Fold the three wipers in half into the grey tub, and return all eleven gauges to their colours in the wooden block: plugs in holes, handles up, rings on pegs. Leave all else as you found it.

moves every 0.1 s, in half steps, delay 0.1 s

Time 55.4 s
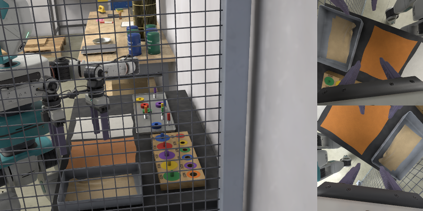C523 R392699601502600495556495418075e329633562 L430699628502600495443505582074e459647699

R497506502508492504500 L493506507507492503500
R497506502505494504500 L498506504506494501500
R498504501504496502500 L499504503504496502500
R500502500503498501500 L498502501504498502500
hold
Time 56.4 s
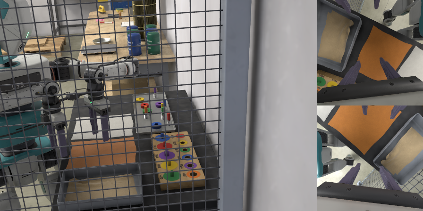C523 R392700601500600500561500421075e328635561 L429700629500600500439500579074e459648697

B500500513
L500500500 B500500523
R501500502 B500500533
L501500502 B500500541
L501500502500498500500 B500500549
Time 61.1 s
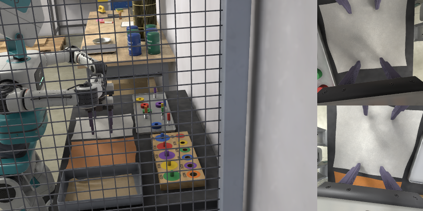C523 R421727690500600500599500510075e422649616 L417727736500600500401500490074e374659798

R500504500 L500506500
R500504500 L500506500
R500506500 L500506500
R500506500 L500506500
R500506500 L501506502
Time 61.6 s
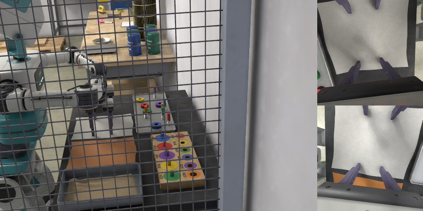C523 R421729690500600500599500510075e422650616 L417729736500600500401500490074e374660798

R500506500500500500497
R500508500 L500508500500500500500
hold
R500510500500500500509
hold
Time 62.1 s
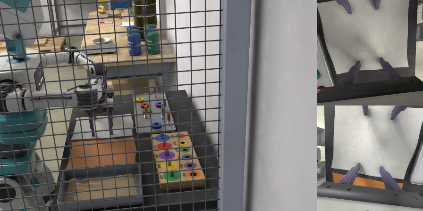C523 R421729690500600500599500510075e422650616 L417729736500600500401500490074e374660798

R500510500500500500494 L500510500500500500494
hold
L500508500
hold
R500510500500500500493 L501508502500500500492
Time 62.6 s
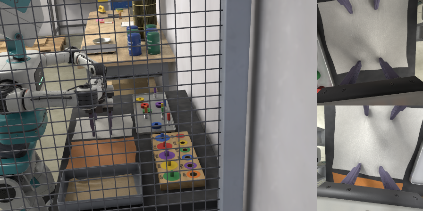C523 R421729690500600500599500510069e422650616 L417729736500600500401500490069e374660798

hold
R500508500500500500493 L501508502500500500493
hold
R502508499500500500493 L501508502500500500493
hold
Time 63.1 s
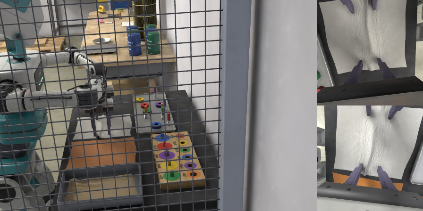C523 R420729690500600500600500510057e422650616 L417729736500600500401500490056e374660798

R503508501500500500493 L501508502500500500493
hold
R500508500500500500493 L501508502500500500493
hold
R500508500500500500493 L501506502500500500493
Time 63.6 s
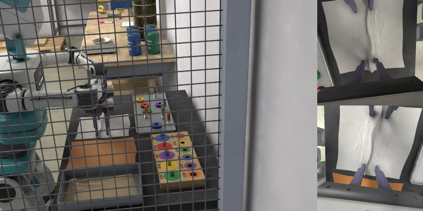C523 R421729690500600500600500510039e422650616 L417729736500600500400500490039e374660798

hold
R502506499500500500493 L501506502500500500493
hold
R502506499500500500493 L501506502500500500493
hold
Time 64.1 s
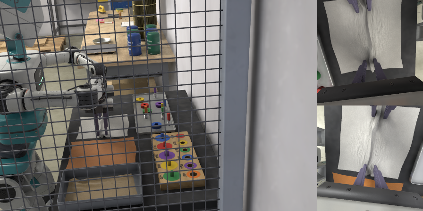C523 R420729690500600500600500510026e422650616 L417729736500600500400500490027e374660798

R502506499500500500493 L501506502500500500493
hold
R502506499500500500493 L499506503500500500493
R502506499500500500493 L499504503500500500493
L499504503501500502495
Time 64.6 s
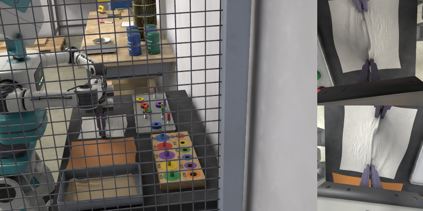C523 R421729691500600500600500510006e422650616 L417729736501600500400501490005e374660798

hold
hold
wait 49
R499502498498502501500 L498502501
R499500498498504501500 L498498501501502502500
R501492497498504501495 L499492503
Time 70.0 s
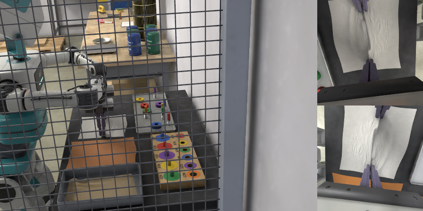C523 R421729691500600500600500510005e422650616 L417729736500600500400500490002e374660798

R501484497 L499484503500502500500
R500476500 L499476503
R500470500 L500470500
R500464500 L500464500
R500460500 L502460499e506480498
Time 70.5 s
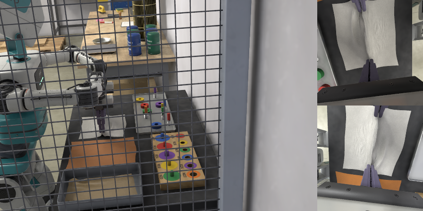C523 R421724690500600500600500508003e422648616 L417724736500600500400500492002e374658798

R502454499 L500454500e506476498
R500450500 L500450500e504478499
R500446500499504496500 L504446502501502497500e501476502
R498444501500508493500 L508444502501506494500
R497444502501510490500e495460503 L514444503501512490500
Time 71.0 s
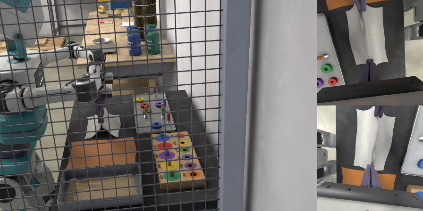C523 R421711690501600500600499507003e422641615 L417711736501600500400501493002e374652798

R494446502500514488500e493454504 L518446502501514487500
R494448502498516487500 L519448504500514486500
R498450504499514484500 L520450506499516484500
R499452506499514484500 L523452506499516484500
R502454506497516485500 L525454505499514484500
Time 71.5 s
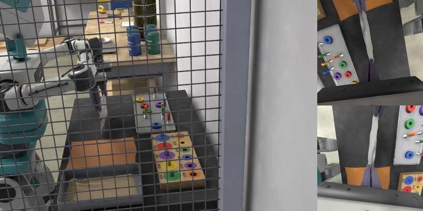C523 R420696691513599499599487494003e420630617 L422696737513599499401513506002e373646799

R504458507497516485500 L529456505498514487500
R505460508497516485500 L533458507497516485500
R509462511497516485500 L534462509497516485500
R512464511496514486500 L535466510497514485500
R516468513495514484500 L540470510497514485500
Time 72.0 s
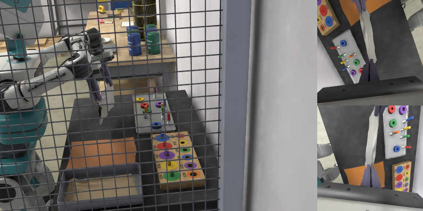C523 R421684694527596494594473480003e417620624 L430684739526596494406527519002e371644800

R519472514496516483500 L543472510496516483500
R522476515496516486500 L544476512496514483500
R523480516497514488500 L544480512496512486500
R524486515495512489500 L544486512497512488500
R523490513495510489500 L540490510497510488500
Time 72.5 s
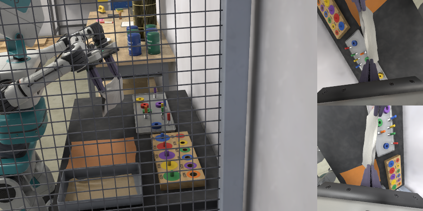C523 R427676698539591485585459468003e411615635 L443676742539591485415541531002e369644801

R520494513496508491500 L535492510496508491500
R518496512497508492500e487492523 L531494511497508492500
R515498509497506495500 L526496507498506494500
R513498506497504495500 L520498506498504494500
R509500503498504497500 L515500505
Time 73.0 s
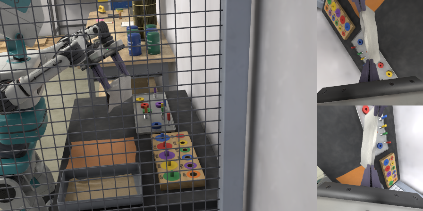C523 R432674702544587479579452463003e408613641 L452674744544588479420548537002e369646801

L508500504501502497500
R503502501
hold
R499502498
hold
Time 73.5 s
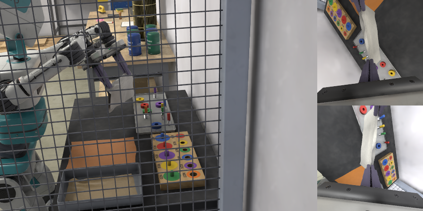C523 R433674702545587478578450462003e408613642 L453674744545587478422550538002e369646802

hold
hold
B500500495
B500500487
B500500477
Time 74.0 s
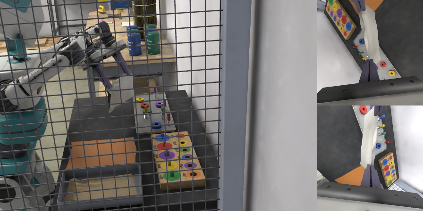C523 R433674702545587478578450462003e408613641 L453674744545587478422550538002e369646801

L502500499 B500500468
B500500459
R499502496 L502500499 B500500451
B500500444
B500500438
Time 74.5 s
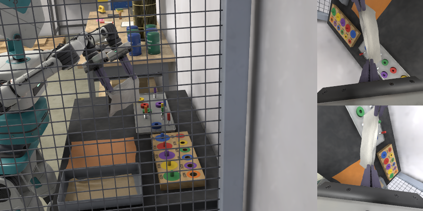C523 R437674684541587471571450450003e401613627 L463674723541587471429550550002e392646791

L500500500 B500500432
B500500428
B500500424
B500500422
L500498500 B500500420
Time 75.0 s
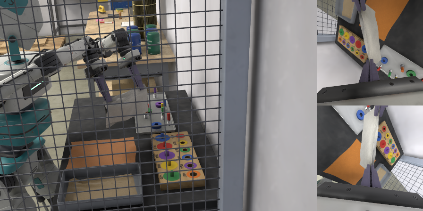C523 R436674657533587462557450435003e390613612 L471674688532587462443550565002e417646774

B500500420
L500500500 B500500421
R499500498 B500500424
R499500498 B500500427
B500500431
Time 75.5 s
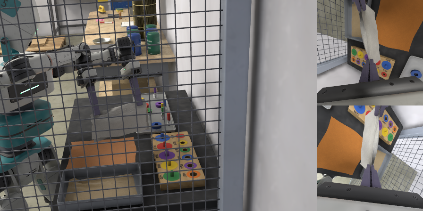C523 R425674622518587454533451420003e364613593 L469674639518587454467549581002e447646735

B500500436
B500500442
B500500449
B500500458
L502500503 B500500466
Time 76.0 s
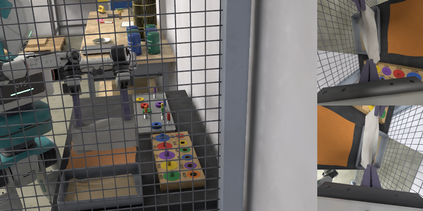C523 R412674601508587451514451414002e347614586 L458674608508587451486549586002e457646708

R499500503 B500500475
B500500484
R501500502 L502498503 B500500493
hold
hold
